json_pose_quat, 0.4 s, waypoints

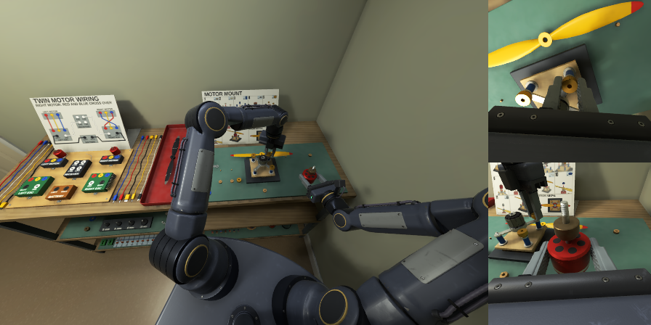R 504 -100 132, 78 57 -26, 59 -81 0, 57. L 597 92 103, 0 0 -100, -2 -100 0, 23. Base. Head 20 52. Camera 45 25 716, 58 21 -79, 35 -94 0
{"right": {"position": [0.504, -0.100, 0.132], "rotation": [0.188, -0.755, -0.245, -0.578], "gripper": 0.057}, "left": {"position": [0.597, 0.092, 0.103], "rotation": [0.001, -1.000, 0.011, -0.002], "gripper": 0.023}, "base": [0.000, 0.000, 0.000], "head": [0.352, 0.901]}

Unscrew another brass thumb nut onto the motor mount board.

{"right": {"position": [0.504, -0.100, 0.133], "rotation": [0.188, -0.754, -0.245, -0.579], "gripper": 0.047}, "left": {"position": [0.595, 0.092, 0.103], "rotation": [-0.002, -0.894, -0.448, -0.002], "gripper": 0.000}, "head": [0.350, 0.901]}
